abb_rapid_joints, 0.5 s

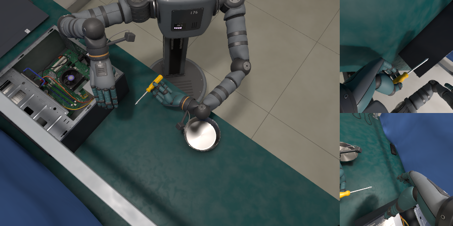R joints 96 76 -54 113 -94 98 -146, 403 -305 238, 0 0 -100, 100 0 0, 96, tips 15 -12 123, 21 106 124, 4 106 125, -13 107 122, -28 104 102. L joints 64 8 -70 64 -46 81 -94, 341 -161 116, -68 -63 37, 17 36 92, 15, tips 15 -30 124, 21 -60 125, 4 -60 125, -12 -58 121, -27 -57 109. Torso joints 564. Camera 807 -176 1034, -35 7 -93, 13 99 2
T_ROB_R: MoveAbsJ [96.2,76.1,-54.3,112.8,-94.4,97.9,-145.8], vmax, fine, tool0;
T_ROB_R: g_MoveTo 96.0;
T_ROB_R: Set_thumb [14.9,-12.0,123.1];
T_ROB_R: Set_index [21.1,105.6,124.2];
T_ROB_R: Set_middle [3.9,106.3,125.3];
T_ROB_R: Set_ring [-12.6,106.7,121.6];
T_ROB_R: Set_little [-28.2,104.3,102.2];
T_ROB_L: MoveAbsJ [63.5,7.5,-70.0,64.4,-46.0,80.8,-93.8], vmax, fine, tool0;
T_ROB_L: g_MoveTo 14.6;
T_ROB_L: Set_thumb [14.8,-30.3,124.4];
T_ROB_L: Set_index [21.2,-60.1,125.3];
T_ROB_L: Set_middle [4.3,-59.7,125.2];
T_ROB_L: Set_ring [-12.2,-57.9,121.0];
T_ROB_L: Set_little [-27.3,-56.7,109.5];
Set_torso [564.4];

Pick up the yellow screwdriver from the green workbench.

T_ROB_L: MoveAbsJ [63.4,7.6,-70.0,64.6,-46.0,80.7,-93.8], vmax, fine, tool0;
T_ROB_L: g_MoveTo 57.1;
T_ROB_L: Set_thumb [42.0,14.3,120.3];
T_ROB_L: Set_index [20.1,-60.1,125.3];
T_ROB_L: Set_middle [4.3,-60.3,125.1];
T_ROB_L: Set_ring [-12.2,-57.7,120.9];
T_ROB_L: Set_little [-27.1,-56.7,109.5];
